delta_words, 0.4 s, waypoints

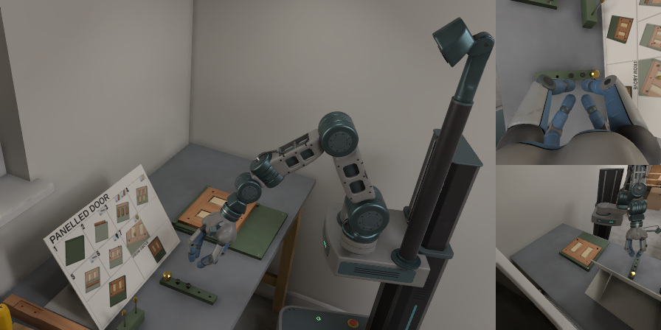R -53 940 1025, -47 86 -21, -38 1 92, 23, tips 0 -21 157, 20 0 158, 0 21 158, -21 0 158. Base. Camera 1850, 5 51 86, 100 -10 0

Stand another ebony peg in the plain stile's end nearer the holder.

R left 24 down 54 near 25 tipaway 11 tipright 25 open 1i500500500m500500500r500500500 B500500500
